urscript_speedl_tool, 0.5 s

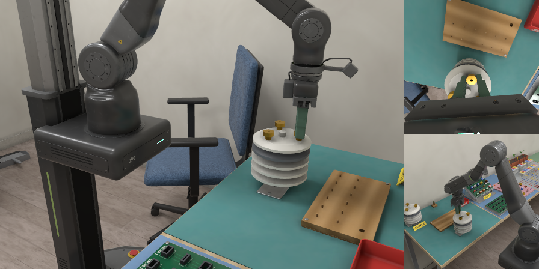R 221 323 791, 0 100 0, -22 0 -98, 23. Base. Camera 480, 0 39 92, 100 0 0

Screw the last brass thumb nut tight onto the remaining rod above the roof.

speedl(in_tool([-0.001, -0.002, 0.000, 0.00, 0.00, 2.03]), a=5)
rq_move(225)
set_base([0.000, 0.000, 0.000])
